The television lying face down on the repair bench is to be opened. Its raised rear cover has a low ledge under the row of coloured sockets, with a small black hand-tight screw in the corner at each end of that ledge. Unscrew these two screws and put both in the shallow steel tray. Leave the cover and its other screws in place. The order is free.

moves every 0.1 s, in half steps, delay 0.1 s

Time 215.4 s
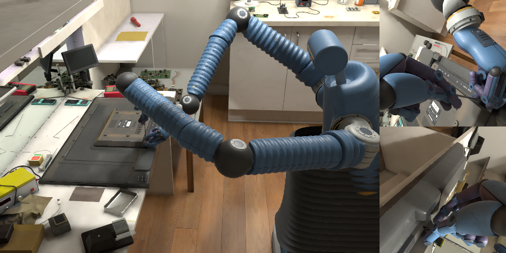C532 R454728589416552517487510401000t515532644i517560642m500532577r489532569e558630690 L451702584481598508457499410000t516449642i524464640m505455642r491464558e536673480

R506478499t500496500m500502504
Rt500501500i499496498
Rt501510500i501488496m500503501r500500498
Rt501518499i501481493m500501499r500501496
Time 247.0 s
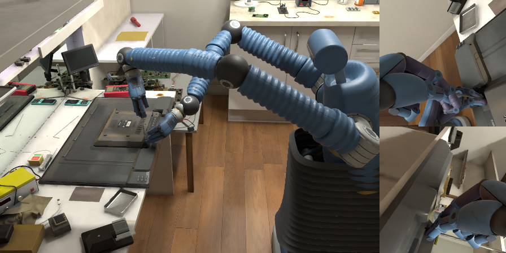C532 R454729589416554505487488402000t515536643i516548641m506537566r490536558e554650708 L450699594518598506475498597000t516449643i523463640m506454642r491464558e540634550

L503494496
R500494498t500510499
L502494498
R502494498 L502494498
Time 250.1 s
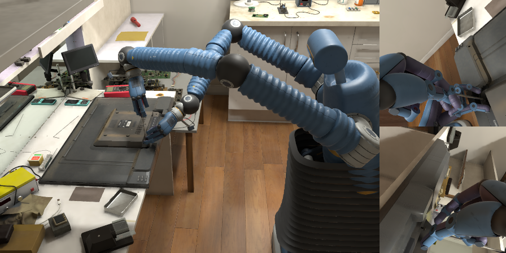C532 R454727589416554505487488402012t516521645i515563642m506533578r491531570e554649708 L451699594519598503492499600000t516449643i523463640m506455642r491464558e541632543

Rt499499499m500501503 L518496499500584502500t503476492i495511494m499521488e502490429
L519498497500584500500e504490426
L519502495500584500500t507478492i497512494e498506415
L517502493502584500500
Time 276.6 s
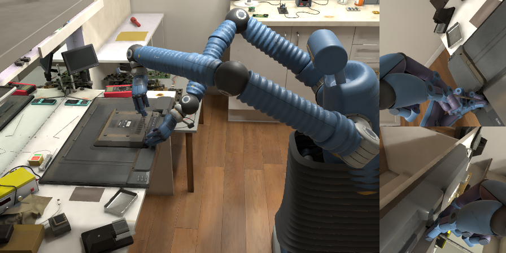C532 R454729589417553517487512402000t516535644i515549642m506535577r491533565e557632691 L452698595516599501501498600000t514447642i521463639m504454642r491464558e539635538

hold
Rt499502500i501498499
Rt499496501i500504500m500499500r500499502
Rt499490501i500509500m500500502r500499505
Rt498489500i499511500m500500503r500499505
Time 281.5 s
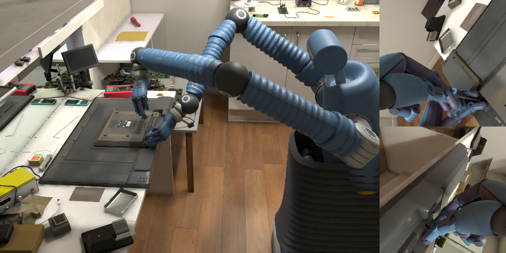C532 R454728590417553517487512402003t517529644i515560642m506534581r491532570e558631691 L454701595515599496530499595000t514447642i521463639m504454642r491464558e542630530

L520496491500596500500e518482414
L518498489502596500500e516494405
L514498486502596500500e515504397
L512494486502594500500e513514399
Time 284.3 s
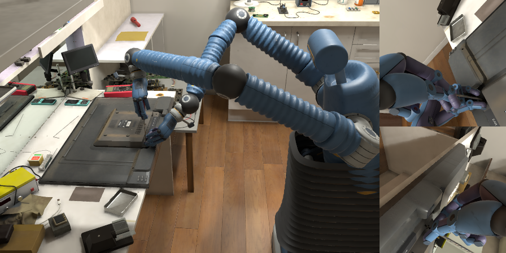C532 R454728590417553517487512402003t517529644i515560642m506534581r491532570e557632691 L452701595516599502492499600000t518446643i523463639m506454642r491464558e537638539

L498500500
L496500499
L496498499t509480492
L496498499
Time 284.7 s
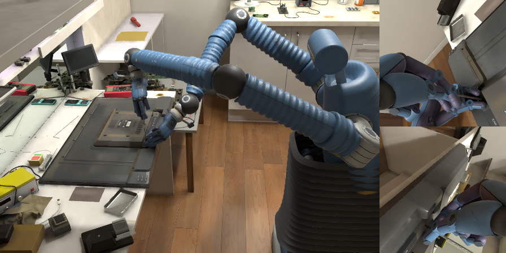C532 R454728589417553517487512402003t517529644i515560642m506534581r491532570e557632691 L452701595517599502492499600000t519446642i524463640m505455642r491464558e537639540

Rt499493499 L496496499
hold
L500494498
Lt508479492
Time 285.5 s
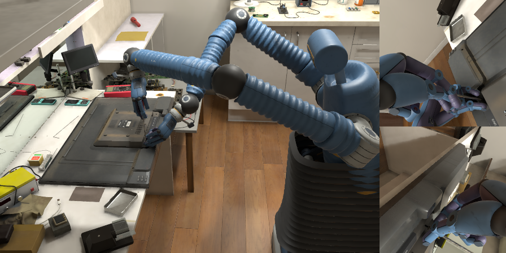C532 R454728589417553517487512402005t517527644i515560642m506534581r491532570e558632691 L451701595517599502491499600000t518446642i524463639m505455642r491464558e537638540

hold
Lt507479492
Rt499498498i500499500
R500500500498500502500t499500499
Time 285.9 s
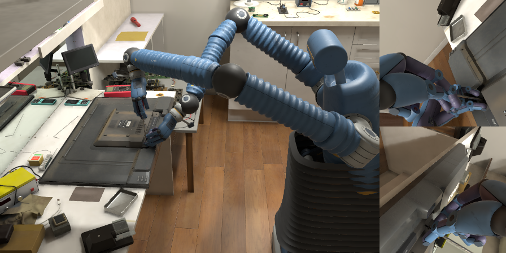C532 R454728589417553517487512402005t517528644i515560642m506534581r491532570e558632691 L451701595517599502491499600000t518447642i524463639m505455642r491464558e537638540

R498504500496500501500t499502499i501496499m500501498r500500498
R500506502t498495499i500497500m500501501r500499500e488520502 L498496500
R500502500m500500501r500500501e491510494
R502500498r500500501
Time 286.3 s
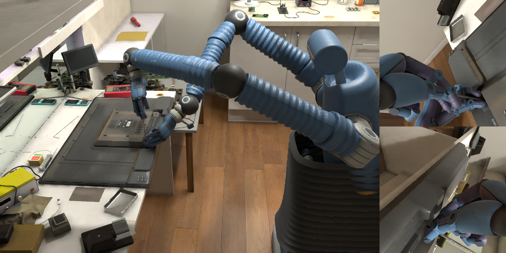C532 R453730590417553516487510401000t517531644i515558642m506535581r491531570e557634693 L451701595517599502491499600000t518447642i524463639m505454642r491464558e537638540

L500496498t506479492
Lt506483494i495508496m499520489
Lt505490497i496506498m500517491
hold
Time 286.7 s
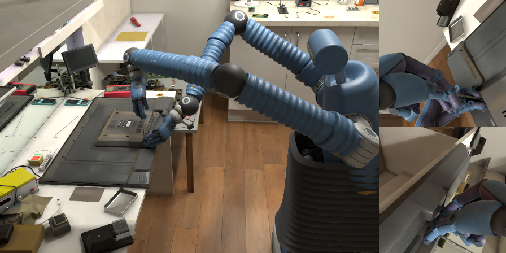C532 R453730590417553516487510401001t517530644i515558642m506534581r491531571e556634693 L451701595516599503492499600000t518447642i524463639m506454642r491464558e537638540

hold
Lm500518490
hold
R502492500
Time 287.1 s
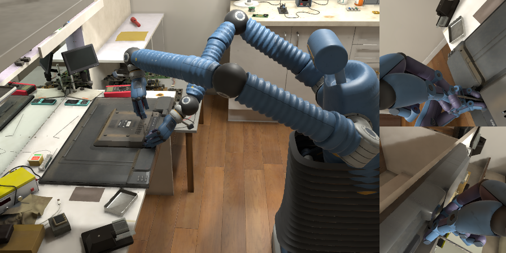C532 R453730590417553516487510401001t517530644i515558642m506534581r491531571e556634693 L451701595515599503492498600000t517447643i523463640m505454642r491464558e537638540

R502488500
R502486498
R502488498
hold
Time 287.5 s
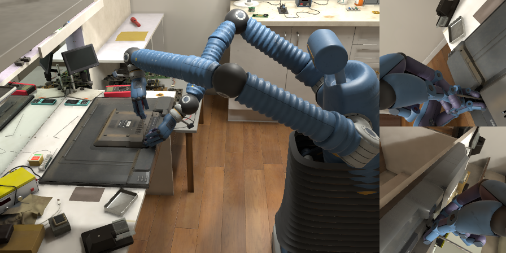C532 R453728589416553516487510401001t517530644i515558642m506534581r491531571e557633692 L451701595515599503492498600000t517447643i523463640m506454643r491464558e537638540

hold
hold
L502492500
R500498498 L502486498
R500500498 L504482499500504500500
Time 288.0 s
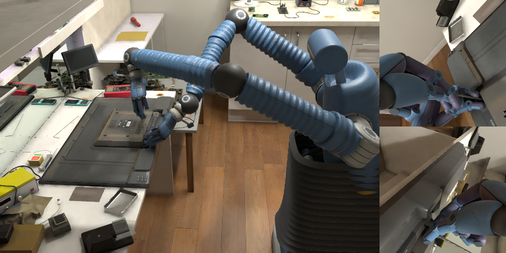C532 R453728590417553516487510401001t517530644i515558642m506534581r491531571e557633692 L451700595515599503492498600000t517447643i523463640m506454643r491464558e537637540

R500502498 L506478499500508500500
R500502498 L508474499500512500500
R500502500 L508468499500514500500
R500502500 L510464500500518500500
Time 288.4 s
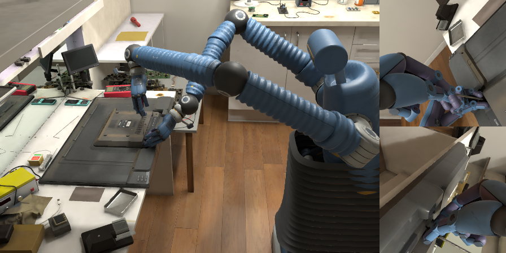C532 R453729589417553516487510401001t517530644i515558642m506534581r491531571e556634692 L451696595516599502499498600000t517447643i523463640m506454643r491464558e539635539

R500502500 L510464500500520500500e510486504
R502502500 L508474499500514500500
R502500500
hold
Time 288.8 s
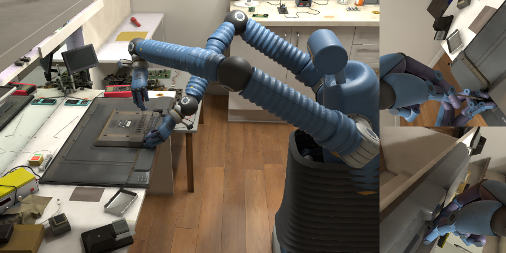C532 R453730589417553516487510401001t517530644i515558642m506534581r491531571e556635693 L453691595516599500510498600000t517447643i523463640m506454643r491464558e541631538

R500500498i500499500
Rt498495499
Lt505490496
Rt498494499 L502496498
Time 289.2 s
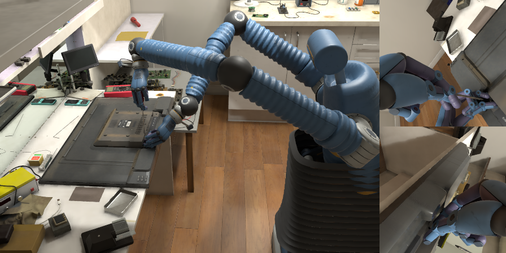C532 R453730589416553516487510401001t517529644i515557642m506534581r491531571e556635693 L453691595516599500509498600000t517447643i523463640m506454643r491464558e541631538

R502498500t497494499
Rt497493499
Rt497493499
hold
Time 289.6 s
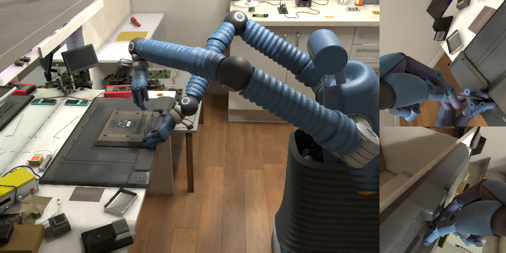C532 R453730589416553516487510401004t515527644i515557642m506534581r491531571e556635693 L453691595516599500509498600000t517448643i523463640m506454642r491464558e541631538

Rt497494499
R504496499t497494499
hold
R504496499
R504498501t500498498
R504498503t501499498m500501501
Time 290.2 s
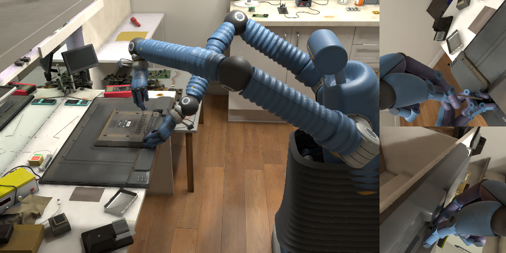C532 R453730589416553516487510401004t515527644i515557642m506534581r491531571e556635693 L453691595516599500509498600000t517448643i523463640m506454642r491464558e541631538

R503498505t500499498
R501498504t499496498i499499500
R501498504
hold
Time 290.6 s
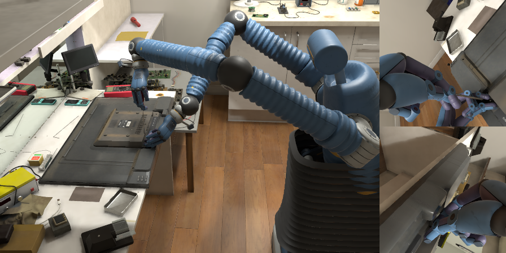C532 R453730590416553516487510401000t517532644i514558642m506535582r491531571e556635694 L453691595516599500509498600000t517448643i523463640m506454642r491464558e541631538

R501496504t498492499
R499496504t498491499i501498500
Rt498490499
Rt498493499
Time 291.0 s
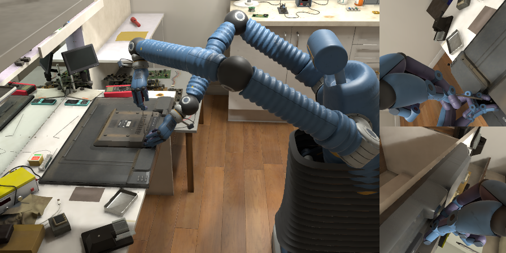C532 R453730590416553516487510401002t516528644i515557643m506534582r491531571e556635694 L453691595516599500509498600000t517448643i523463640m506454642r491464558e541631538

Rt499496498i500498499
Rt499498498
hold
Ri499500500
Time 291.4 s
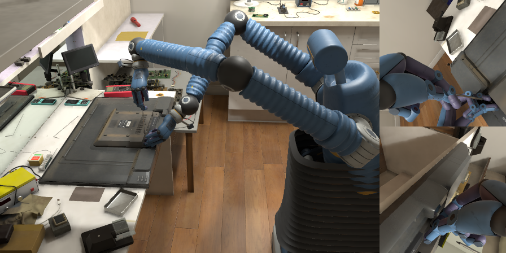C532 R453730591417553516487510401000t517531644i515556642m506535582r491531571e556635694 L453691595516599500509498600000t517448643i523463640m506454642r491464558e541631538

Rt498493499
Rt498492499
Rt498492499i500501500
R500496498
R499496496t499496499
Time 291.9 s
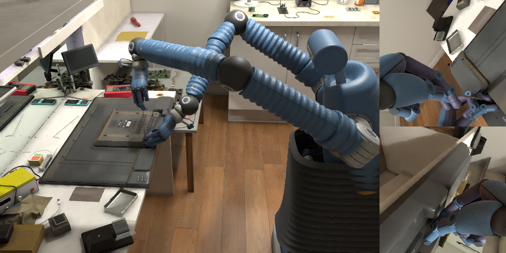C532 R453730591417553516487510401002t516528644i515556642m506534582r491531571e556635694 L453691595516599500509498600000t517448643i523463640m506454642r491464558e541631538

R499498496
R499498496t499497498i499502501
hold
Ri499503502
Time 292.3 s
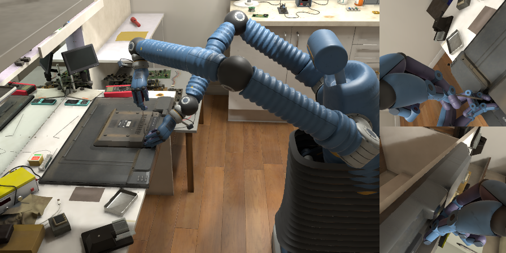C532 R453730590417553516487510401000t516531644i515555641m506534582r491531571e556635693 L453691595516599500509498600000t517448643i523463640m506454642r491464558e541631538

Rt498493499i499504502
Rt498492499
Rt498491499i499505502
Rt499498499i499504502
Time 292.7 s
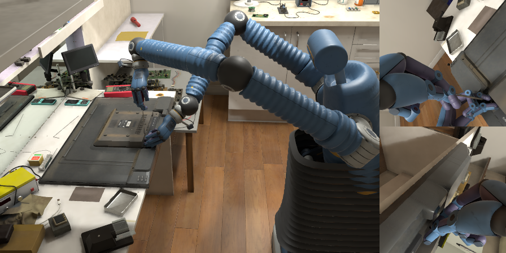C532 R453730590417553516487510401001t516528644i515555642m506534582r491531571e556635693 L453691595516599500509498600000t517448643i523463640m506454642r491464558e541631538

Rt499504498i499499501
Rt499505499i500497501
R498498500t499505498i500496500m500500499
Rt499502499i500499499
Ri500498499m500499497r500500498
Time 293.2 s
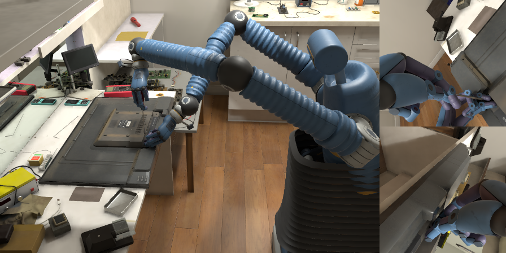C532 R453730590416553516488510401000t516535644i515553642m506535582r491531571e556635693 L453691595516599500509498600000t517448643i523463640m506454642r491464558e541631538

Rt499501500m500500496r500501497
Rr500501497
Rm501500496r500501498
hold
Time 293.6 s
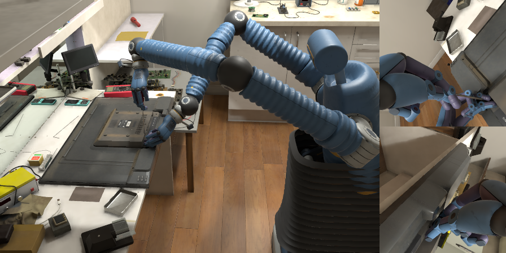C532 R453730590417553516488510401000t516534644i515553642m506536580r491532567e556635693 L453691595516599500509498600000t517448643i523463640m506454642r491464558e541631538

hold
R500498500
hold
R502496500
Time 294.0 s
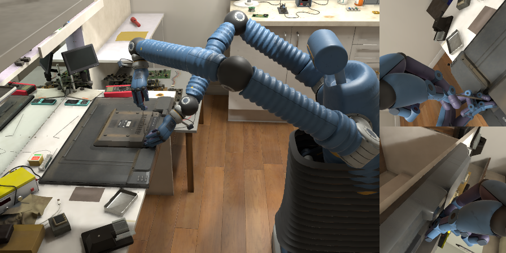C532 R453730590416553516488510401000t516534644i515553642m507536579r491533567e556635693 L453691595516599500509498600000t517448643i523463640m506454642r491464558e541631538

hold
R502494500
hold
R502494498
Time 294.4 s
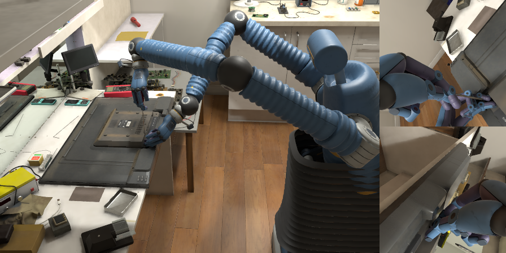C532 R453730590417553516487510401000t517534644i515552642m507536579r491533567e556635693 L453691595516599500509498600000t517448643i523463640m506454642r491464558e541631538

R502494498t499503500m500499496r500500499
hold
hold
hold
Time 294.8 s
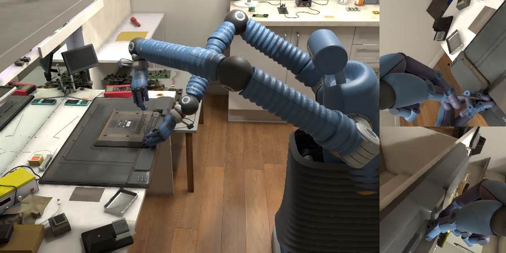C532 R453730590417553516487510401000t517536644i515552642m507535578r491533566e556634693 L453691595516599500509498600000t517448643i523463640m506454642r491464558e541631538

hold
R500496500
R500494500
R502492500
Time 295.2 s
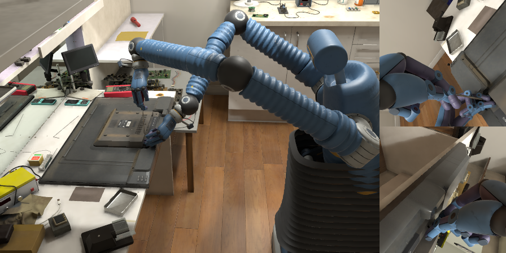C532 R453729590417553516487510401000t517536644i515551642m507535578r491533566e556634693 L453691595516599500509498600000t517448643i523463640m506454642r491464558e541631538

Ri500499500
R502494498
R502494498
Rt498502499i500498500m500499503r500499505
